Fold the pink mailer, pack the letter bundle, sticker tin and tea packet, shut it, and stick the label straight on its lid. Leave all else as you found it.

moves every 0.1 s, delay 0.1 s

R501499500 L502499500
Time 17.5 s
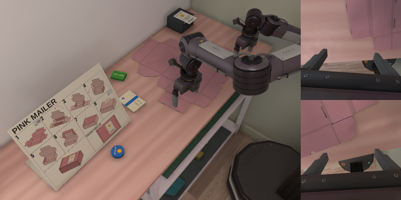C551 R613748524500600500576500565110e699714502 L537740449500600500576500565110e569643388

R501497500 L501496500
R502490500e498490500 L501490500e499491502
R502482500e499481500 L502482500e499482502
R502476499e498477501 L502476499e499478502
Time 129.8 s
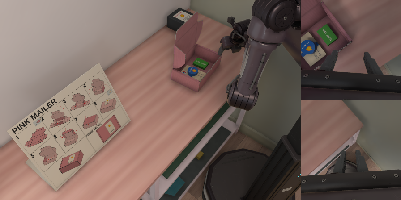C551 R663739539491592539597500523022e719695445 L592739522491592538597500523061e581697416

L500499498
hold
hold
hold
B500500503
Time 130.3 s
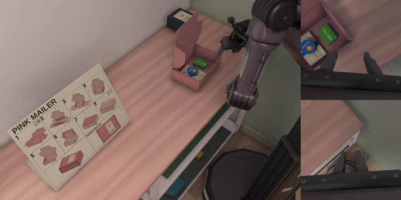C551 R663739539491592539597500523022e719695445 L592739521491592538597500523061e581697416

B500498511
B501496523
B502495535
B503493545
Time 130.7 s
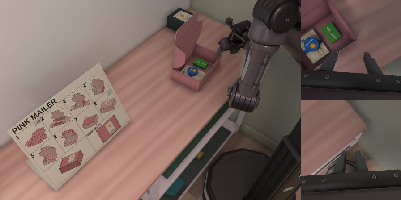C551 R658739539489592538596500528022e719695448 L588739519489592538596500528061e582697414

B503492554
B503491562
B504490568
B504489572
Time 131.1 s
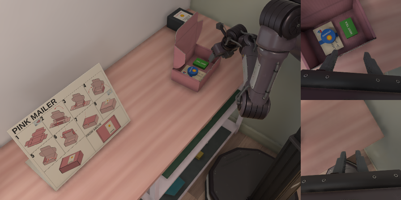C551 R642739542483592536590500544022e718695461 L577739509482592535590500544061e588697406

B504489574
B504489575
B504489574
B504490570
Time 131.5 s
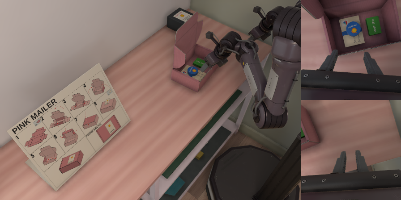C551 R620739541475592531577500564022e714695480 L565739494475592530577500564061e600697396

B504490565
B503491558
B503493550
B502494541
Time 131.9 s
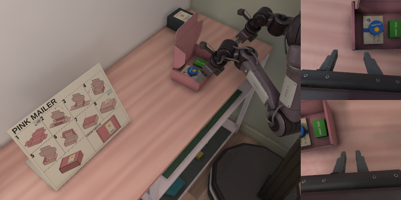C551 R603739536470592525563500577022e706695495 L557739479470592525563500577061e611697389

B501495530
B501497517
B501499506
hold
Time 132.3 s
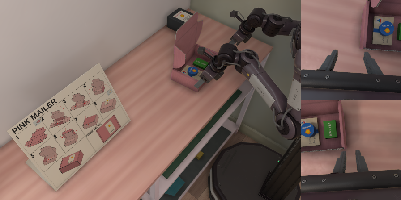C551 R596739533468592523557500582022e701695501 L555739473468592522557500582061e617697387

hold
hold
R499499503501500501540 L500501503500500500461
R492496524504500506540 L496510520498500497500
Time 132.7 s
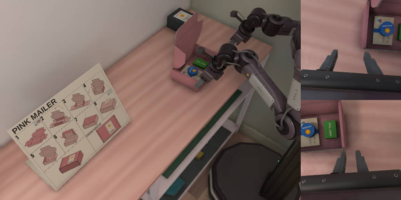C551 R596739533468592523557500582022e701695501 L555739473468592522557500582061e617697387

R485492546507500511540 L492520537496500493500
R482492556509500513540 L490526537495500493500
R482492558510500514540 L492530527496500494500
R483491557510500514540 L495533514497500494500
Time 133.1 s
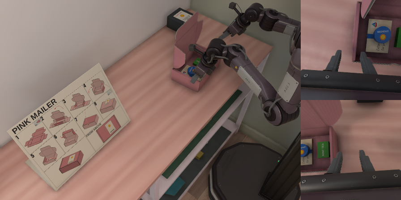C551 R589737553454583533557500582046e694697490 L551749487476596516557501582037e612699402

R485490552509500513527 L498533505497500495500
R491493531506500509500 L499521501
R497497509 L500506499
R500498500
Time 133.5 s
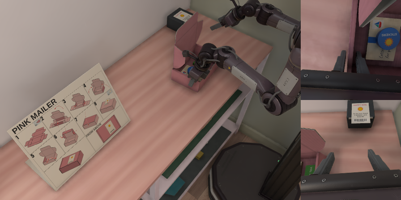C551 R584734571442571540557500582080e685698489 L550760490481597512557500582022e614699413

hold
hold
hold
hold
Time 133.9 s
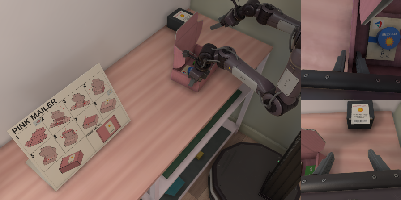C551 R584734571442571541557500582080e685698489 L550760490481597513557500582022e614699413

hold
hold
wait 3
R501498499 L500500499
hold
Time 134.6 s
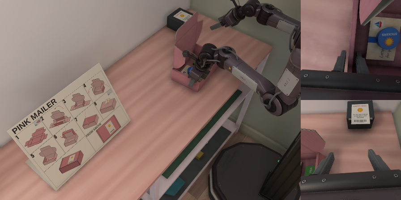C551 R584734571442571541557500582080e685698489 L550760490481597513557500582022e614699413

L500499499
hold
hold
R478501511506499509500 L501499499500500500486
R459502521512499518500
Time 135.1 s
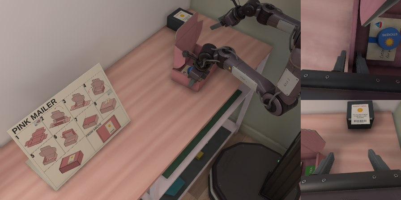C551 R583734572440569541557500582080e685698489 L550760490481597513557500582022e614699413

R467502510509500513500
R485500493
R502498485501500501500
R513498482
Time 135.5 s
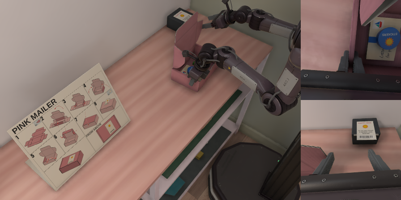C551 R571735574431555548557500582080e680699492 L550760490481597513557500582009e614699413

R516499475 L501500499500501500497
R514500466
R504503459
R493506457
